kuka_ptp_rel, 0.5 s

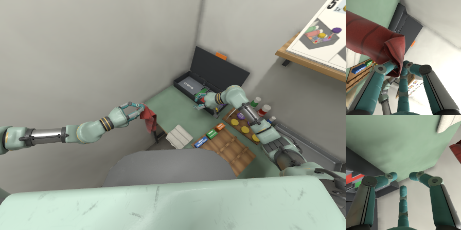R joints 28 36 -29 96 84 -77 -32, 560 -183 906, 40 53 -75, 4 80 59, 32, tips 0 -24 146, 20 12 146, -21 12 147. L joints 68 63 -113 125 -59 -30 16, 458 131 1027, 63 -75 -20, 73 48 49, 0, tips 0 6 147, 8 -7 148, -5 -3 147. Torso joints 469. Base. Head -3 56. Camera 96 -3 1493, 55 -3 -83, -5 -100 0

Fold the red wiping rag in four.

R: PTP_REL {A1 -0.04, A2 0.02, A3 0.01, A4 0.07, A5 -0.02, A6 0.02, A7 0.02}
R: GRIP(32.3)
L: PTP_REL {A1 0.20, A2 -1.81, A3 -2.35, A4 -1.48, A5 1.07, A6 -1.38, A7 -0.28}
L: GRIP(39.7)
